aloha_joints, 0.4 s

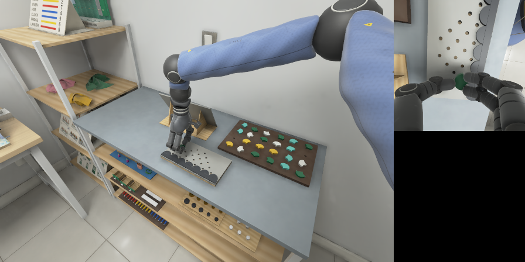R joints 106 4 -112 91 -68 18 19, 735 153 57, -4 2 -100, -92 38 5, 14, tips 0 -19 158, 15 17 160, -15 18 160. Torso joints 601. Camera 143 9 629, 78 10 -62, 13 -99 0
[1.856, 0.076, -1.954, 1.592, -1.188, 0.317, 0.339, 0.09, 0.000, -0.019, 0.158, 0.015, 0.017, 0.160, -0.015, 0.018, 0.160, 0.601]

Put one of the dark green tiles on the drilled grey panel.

[1.835, 0.017, -1.935, 1.531, -1.201, 0.320, 0.394, 0.00, 0.000, -0.016, 0.157, 0.015, 0.013, 0.158, -0.015, 0.014, 0.158, 0.601]
